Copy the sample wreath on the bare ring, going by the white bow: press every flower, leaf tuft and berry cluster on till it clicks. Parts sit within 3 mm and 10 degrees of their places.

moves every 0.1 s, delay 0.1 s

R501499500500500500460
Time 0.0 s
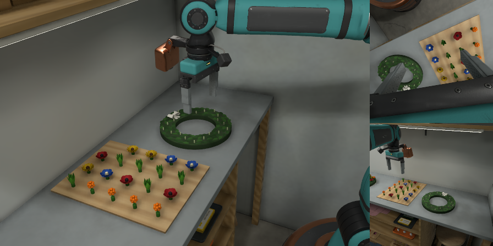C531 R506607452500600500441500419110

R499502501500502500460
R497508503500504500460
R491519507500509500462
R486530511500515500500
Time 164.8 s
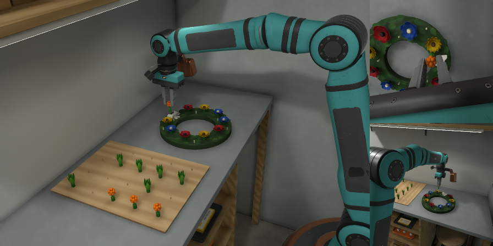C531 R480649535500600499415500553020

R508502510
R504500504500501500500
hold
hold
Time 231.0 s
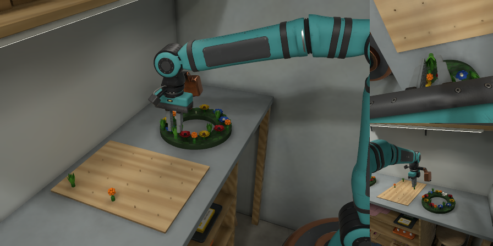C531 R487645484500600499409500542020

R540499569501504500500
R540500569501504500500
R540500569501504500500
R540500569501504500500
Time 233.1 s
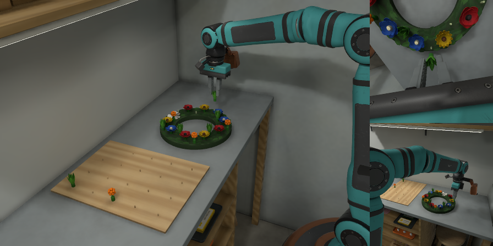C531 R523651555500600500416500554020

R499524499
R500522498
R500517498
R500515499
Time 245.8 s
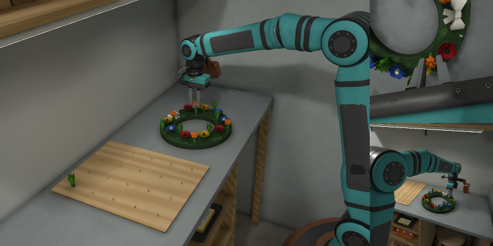C531 R504660553500600500416500554020

R501516499
hold
R500507499
R500503499
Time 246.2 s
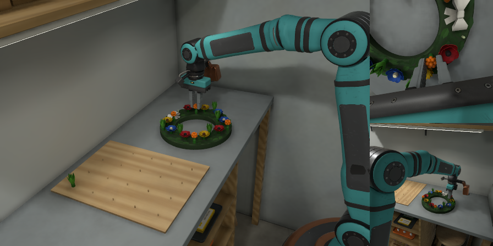C531 R504662553500600500416499554020

R500499499
hold
R500498499
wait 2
R500498499500500500512
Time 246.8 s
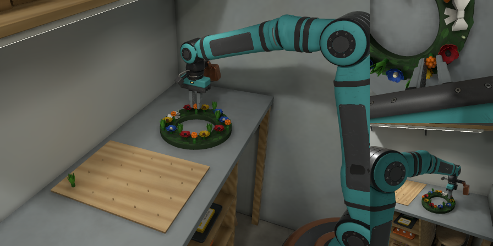C531 R504662553500600500416500554020

hold
hold
hold
R501497499
R501491499
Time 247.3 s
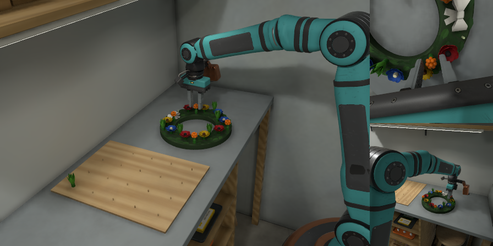C531 R504662553500600500416500554032

R499483498
R490475489
R478471478
R464476464500498500500
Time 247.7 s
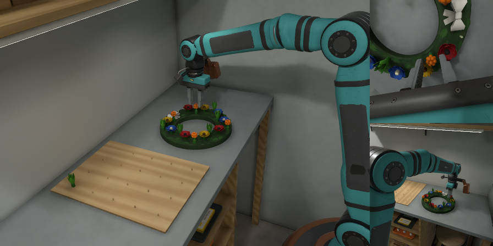C531 R503659552500600500416500554032

R454483454500497500500
R448491448500496500500
R445495446500496501505
R444497445500496501500
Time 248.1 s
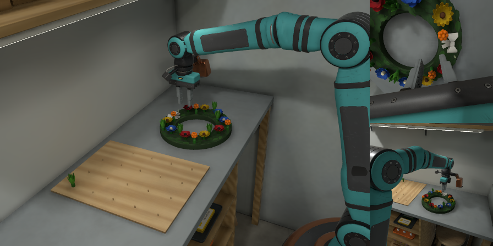C531 R489653537501600500414500552032

R444498444499496501500
R445499444
R444499444499496500500
R444499444500496500500
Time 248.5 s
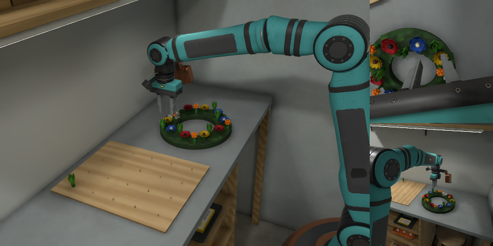C531 R475652522500600500413500549037

R444499444500496500500
R444499445500496501500
R445499445499496501500
R445499445499496501500
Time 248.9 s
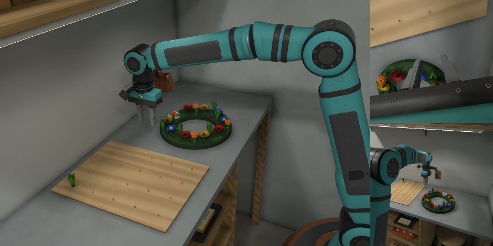C531 R459652504501600501411500545037

R445499445
R445499445499496501500
R445499445
R444499445500496501500
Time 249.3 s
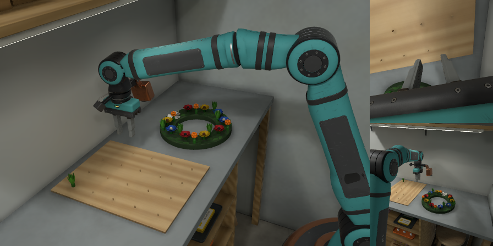C531 R442652486500600500409500542037

R444500445500496500500
R445503445500496500500
R446505446499496500500
R448509448499496501500
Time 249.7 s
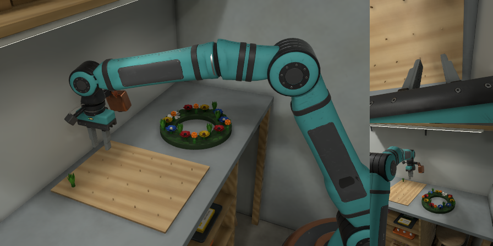C531 R426653469500600501407500538037

R453513452
R462513462499497501500
R472511471
R484506483
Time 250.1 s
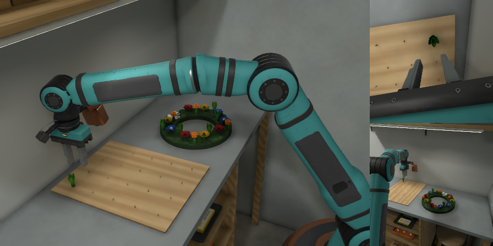C531 R410657452500600500406500534037

R492502491
hold
hold
hold
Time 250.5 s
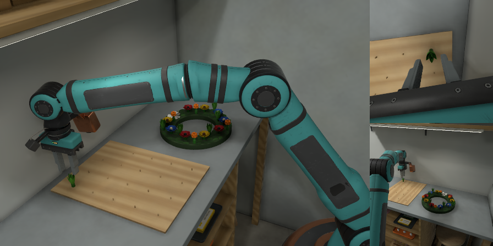C531 R407658448500600500406500534037

hold
hold
R502498501
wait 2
R502503501
R503508501
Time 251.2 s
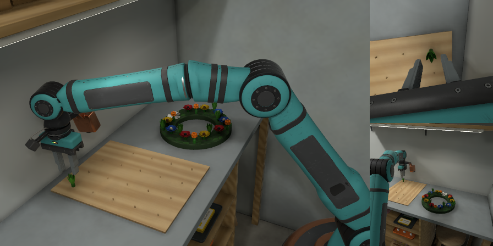C531 R407658449500600500406500534037

R503515501
R502518501
R502516501
R501512500
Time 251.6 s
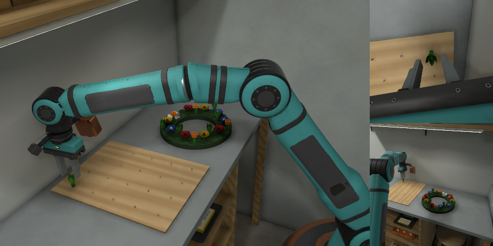C531 R408664449500600500406500534037

R501507500
hold
hold
R502499500501500500463
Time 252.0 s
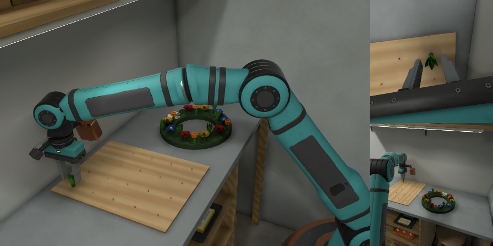C531 R407666449500600500406500534037

R502498500
hold
hold
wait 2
R501493500
